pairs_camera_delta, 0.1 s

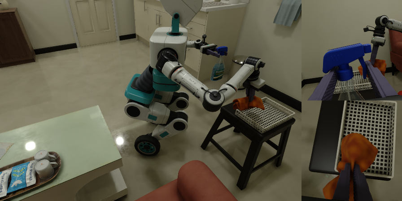R 590 -12 1064, 32 67 67, 44 53 -73, 8. L 518 -333 1300, 46 52 -72, -89 29 -36, 61. Base. Camera 822, -2 -81 -59

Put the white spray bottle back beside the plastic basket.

R: position x=+48 y=-3 z=+2 rotation rx=-0.1 ry=+0.1 rz=-0.9 grip=-2 | L: position x=+0 y=-1 z=-1 rotation rx=+0.0 ry=+0.2 rz=-0.2 grip=-3 | base forward=+0 left=+0 turn_left=+0.0
